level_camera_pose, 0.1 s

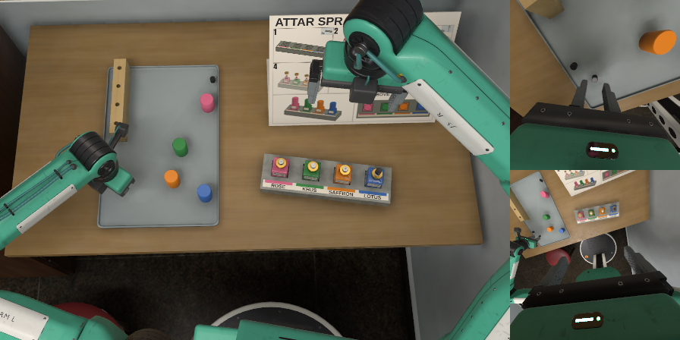R 146 782 375, -1 100 0, 99 1 -11, 110. L -324 1285 392, 0 100 -1, 83 -1 -56, 30. Base. Camera 1344, 0 95 32, 100 0 0
R537696344499600500599501489110 L419821348500600499583499444030 B500500500

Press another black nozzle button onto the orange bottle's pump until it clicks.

L418824348500600499583499445030
